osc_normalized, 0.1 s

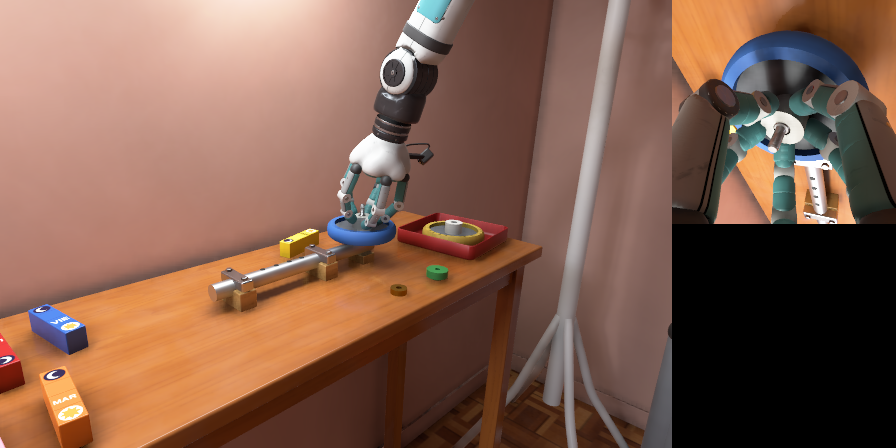R 698 0 86, 30 1 -95, -29 95 -8, 27, tips 0 -20 146, 20 -7 146, 13 18 147, -13 18 146, -22 -7 146. Camera 226 644 311, 61 -74 -29, -77 -64 1

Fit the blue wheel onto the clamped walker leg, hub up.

[0.000, 0.000, 0.000, 0.000, 0.000, 0.000, 0.82, 0.000, -0.038, 0.019, 0.047, -0.009, 0.022, 0.038, 0.041, 0.028, -0.032, 0.044, 0.028, -0.044, -0.028, 0.025]
